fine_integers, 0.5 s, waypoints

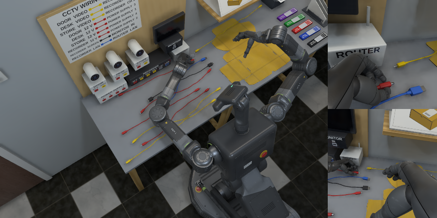R 465 -296 1056, 12 46 -88, 97 -24 0, 96, tips 15 -12 123, 21 106 124, 4 106 125, -13 107 122, -28 104 102. L 685 -153 814, -6 -71 -71, -100 8 0, 5, tips 16 -32 124, 15 -61 126, 6 -44 75, -10 -40 66, -22 -39 60. Base. Camera -133 548 2246, 39 -23 -89, -55 -83 -3
46503,-29601,105648,-21978,-17141,-5564,9600,1497,-1205,12306,2111,10566,12424,396,10634,12532,-1254,10670,12162,-2815,10437,10222,68528,-15278,81355,16747,-18214,6954,485,1552,-3241,12423,1546,-6098,12591,621,-4353,7480,-962,-4014,6574,-2164,-3902,5960,0,0,0

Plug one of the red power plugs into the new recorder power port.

46499,-29554,105664,-21977,-17146,-5558,9600,1492,-1200,12307,2112,10562,12425,393,10631,12533,-1256,10666,12164,-2816,10434,10224,68470,-15326,80958,16723,-18226,6895,0,1713,-5601,11537,2007,-3761,11585,628,-4367,6908,-958,-4011,6062,-2046,-4003,5612,2,-7,-1
